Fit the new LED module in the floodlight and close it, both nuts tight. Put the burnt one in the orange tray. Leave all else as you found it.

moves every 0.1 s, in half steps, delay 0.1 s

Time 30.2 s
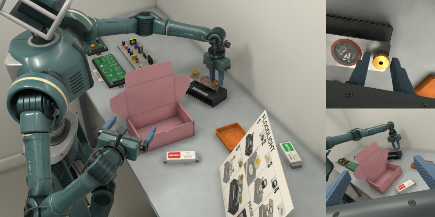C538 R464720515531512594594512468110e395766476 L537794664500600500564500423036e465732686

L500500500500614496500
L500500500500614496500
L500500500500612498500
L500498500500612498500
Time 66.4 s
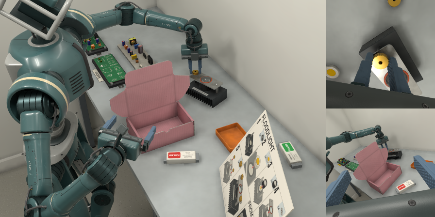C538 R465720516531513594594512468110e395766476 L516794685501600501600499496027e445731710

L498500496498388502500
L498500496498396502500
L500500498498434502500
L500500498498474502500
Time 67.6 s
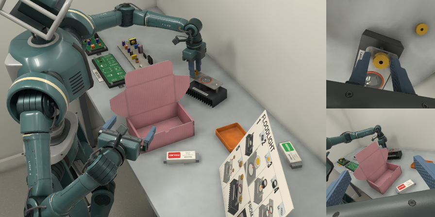C538 R464720515531512594594512468110e395766476 L516794685501600500565500576036e444733710

L500500500500588498500
L500500500500608498500
L500498500500612498500
L500498500500612498500e502490502
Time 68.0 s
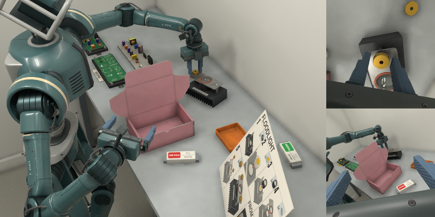C538 R464720515531512594594512468110e395766476 L516794685500600500597500524036e445732710

L500500500502614498500
L500500500502612498500
L500500500500612498500
L500500500500612498500
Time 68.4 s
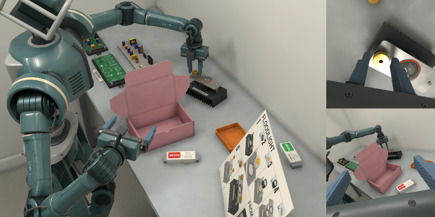C538 R464720515531512594594512468110e395766476 L516794685500600500583500445036e445731710

L500500500500612498500
L500500500500614498500
L500500500500612498500
L500500500500612498500
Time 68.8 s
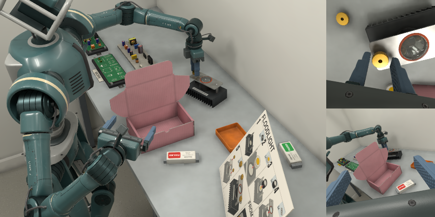C538 R464720515531512594594512468110e395766476 L516794685500600500526500403036e445731710

L500500500500612498500
L500500500500612498500e500490502
L500500500500612498500
L500500500500612498500
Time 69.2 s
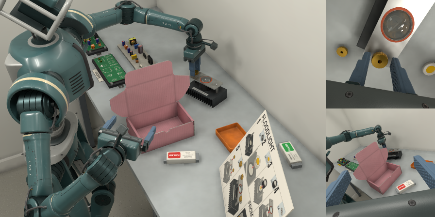C538 R464720515531512594594512468110e395766476 L516794685500600500439500421036e445730710

L500500500500614498500
L500500500500612498500
L500500500500612498500
L500500500500612498500
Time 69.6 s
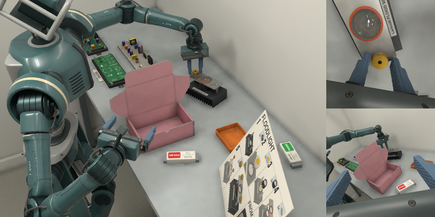C538 R464720515531512594594512468110e395766476 L516794685500600500402500482036e445729710

L500500500500612498500
L500500500500612498500
L500500500500612498500
L500500502500612498500
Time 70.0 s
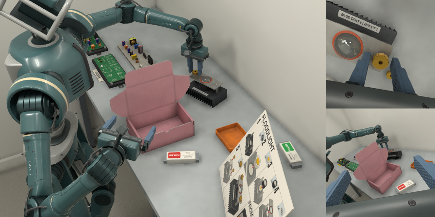C538 R464720515531512594594512468110e395766476 L516794685500600500427500568036e445729710

L500500502500604498500e498490502
L500500500500566498500
L500500500500526500500
hold
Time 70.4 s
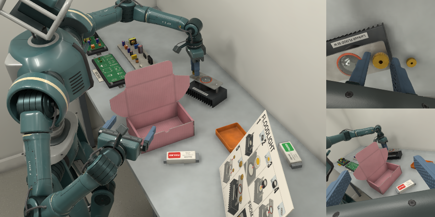C538 R464720515531512594594512468110e395766476 L516794685500600500478500598036e445727710

L500502500500500500465
hold
hold
hold
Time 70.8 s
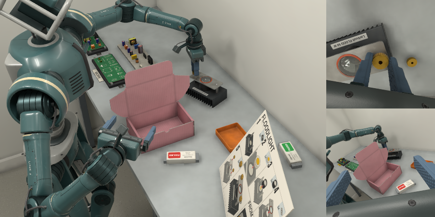C538 R464720515531512594594512468110e395766476 L516794685500600500479500598028e445728710

L500500498500492500500
L500500498500454500500
L500500498500414502500
L500500498500392502500
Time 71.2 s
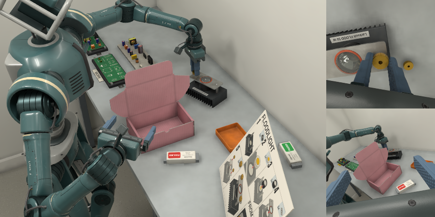C538 R464720516531512594594512468110e395766476 L516794685500600500457500590027e445728710

L500500500500388502500
L498498500498388502500
L498498500498388504500
L498498500498386504500
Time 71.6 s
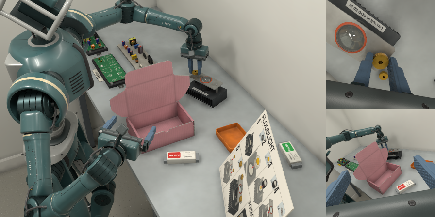C538 R465720515531512594594512468110e395766476 L516794685501600500405501531027e445729710

L498498500500386504500
L498500500500388504500
L498500500498388504500
L498500500498388504500
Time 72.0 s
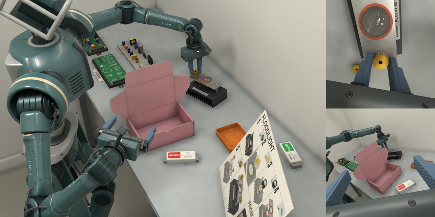C538 R465720515531512594594512468110e395766476 L516794685501600500413501451027e445729710

L498500500498388504500
L496500500498386504500
L496500498498388504500e502496500
L496500498498386504500
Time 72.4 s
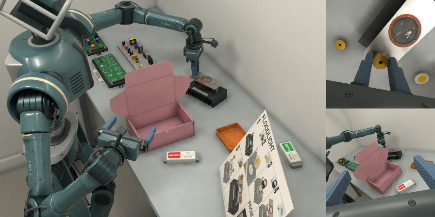C538 R465720515531512594594512468110e395766476 L516794685501600501477501403027e445730710

L496500498496388504500
L496500498496388504500
L496500498496386502500
L498498498498386502500
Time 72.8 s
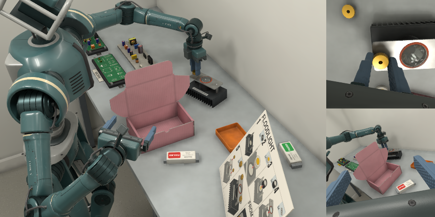C538 R465720515531512594594512468110e395766476 L516794685500600501556500417027e445730710

L498498498498388502500
L498498498498388502500
L498498498498388502500
L498498498498388502500
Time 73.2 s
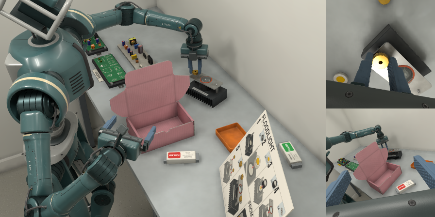C538 R465720515531512594594512468110e395766476 L516794685501600501597499475027e445731710

L498498498498388504500
L498498498498388504500
L498498498498394504500
L498500498498432502500
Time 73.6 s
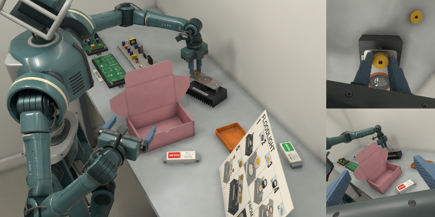C538 R465720515531512594594512468110e395766476 L516794685501600501578499562027e444732710

hold
L500500498498496502500
hold
hold
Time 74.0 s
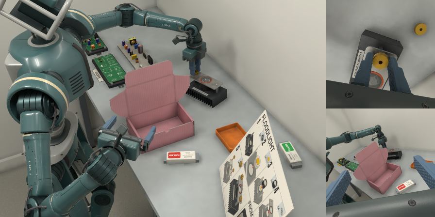C538 R464720515531512594594512468110e395766476 L516794685500600501564499577027e444733710

L500500498498500500510
L500500498498500500508
hold
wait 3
L498500502500508500500
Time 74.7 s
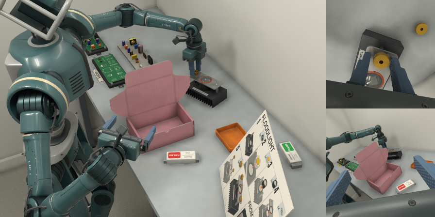C538 R464720515531512594594512468110e395766476 L516794685500600500564499577035e445733709

L498500500500546500500
L500500500500588500500e500490502
L502500500500608498500
L502498502500612498500
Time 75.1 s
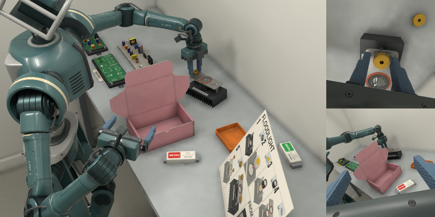C538 R464720515531512594594512468110e395766476 L516794685500600500585500552035e445732710

L500498500500612498500
L500500500500612498500
L500500500500614498500
L500500500500612498500
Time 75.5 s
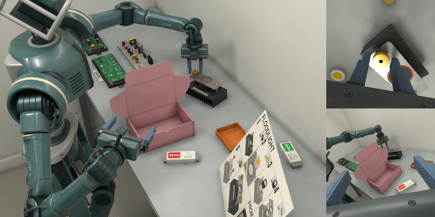C538 R464720515531512594594512468110e395766476 L516794685500600500599500483035e445731710

L500500500500612496500
L500500500500612496500
L498500500502612498500
L500500500502612498500
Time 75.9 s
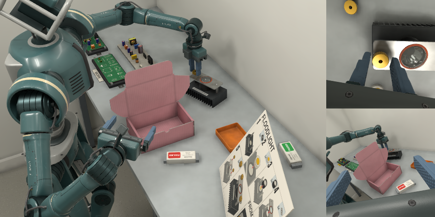C538 R464720515531512594594512468110e395766476 L516794685500600499545499411035e445731710

L500500500500614498500e500488502
L500500500500614498500
L500500502500612498500
L500500500500612498500
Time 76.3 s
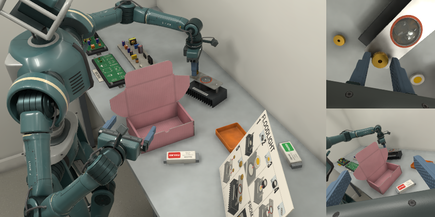C538 R464720515531512594594512468110e395766476 L516794685500600500465500406035e445729710

L500500500500612498500
L500500500500612498500
L500500500500612498500
L500500500500612498500
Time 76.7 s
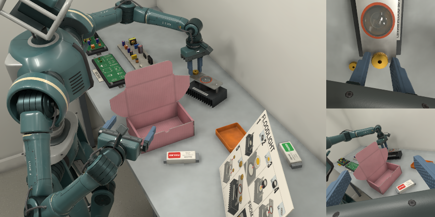C538 R464720515531512594594512468110e395766476 L516794685500600500407500462035e445729710

L500500500500612498500
L500500500500612498500
L500500500500612498500
L500500500500614498500
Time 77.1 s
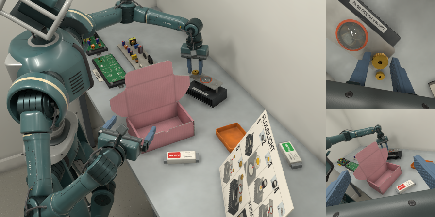C538 R464720515531512594594512468110e395766476 L516794685500600500409500542035e445729710

L500500500500612498500
L500500500500606498465e500488502
L500500500500566498500
L500500500500526498500
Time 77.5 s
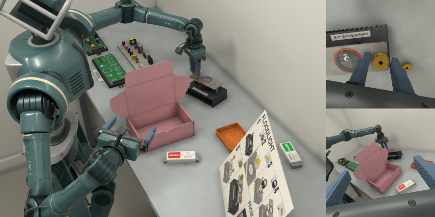C538 R464720515531512594594512468110e395766476 L516794685500600500468500595032e446728710

hold
L500500498500492500500
L500500498500452502500
L500500500500412502500
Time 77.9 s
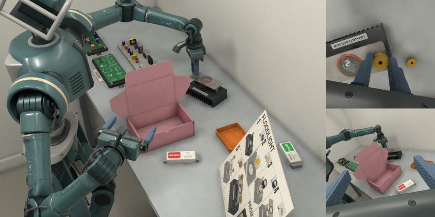C538 R464720515531512594594512468110e395766476 L516794685500600500477500597027e446727710

L500500500500392502500
L500500500500388502500
L500500500500388502500
L500500500500388504500
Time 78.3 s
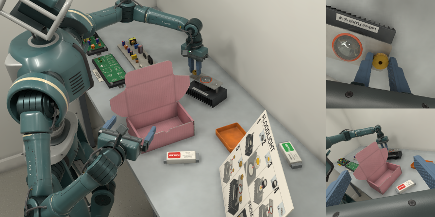C538 R464720515531512594594512468110e395766476 L516794685500600500425500566027e445728710

L498500500498386504500
L498500500498386504500
L498500500500388504500
L498500500500388504500
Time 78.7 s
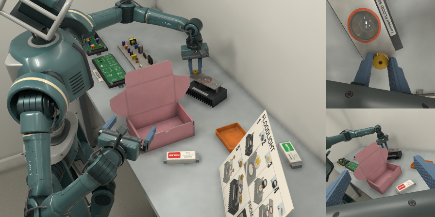C538 R465720515531512594594512468110e395766476 L516794685501600500401501490027e445729710

L496500500498388504500
L496500500498388504500
L496500500498386504500
L496500500498386504500
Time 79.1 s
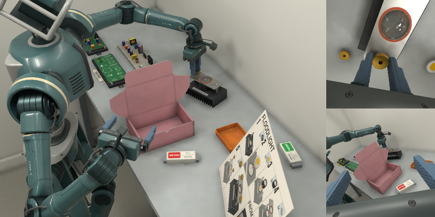C538 R465720515531512594594512468110e395766476 L516794685501600500448501414027e445730710

L496500498498388504500
L496500498496388504500
L496500498496388502500
L496500498498388502500e498496502
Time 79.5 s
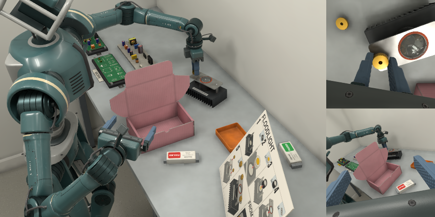C538 R465720515531513594594512468110e395766476 L516794685501600501528500404027e445731710

L496500498498388502500
L496500496496386504500
L496500496496388504500
L498500496498388502500
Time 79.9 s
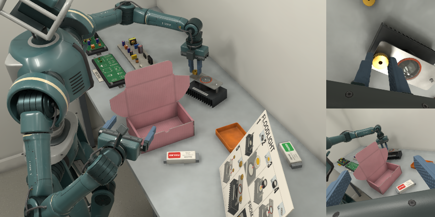C538 R465720515531512594594512468110e395766476 L516794685501600500590500455027e445731710

L498498496498386504500
L498498496498388504500
L498496496498388504500
L500494498500394502500
